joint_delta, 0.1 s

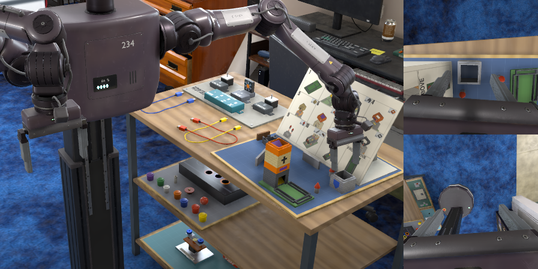R joints -14 132 36 129 -73 41 153, 366 -248 1211, 0 0 -100, 0 -100 0, 110. L joints -7 94 -35 68 -39 23 -105, 337 685 901, 21 -2 -98, -5 -100 1, 78. Torso joints 828. Base. Camera 1440 -571 1861, -74 48 -48, 53 85 2

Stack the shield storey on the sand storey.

R500500500500500500500500 L501482504492507478523500 B500500500
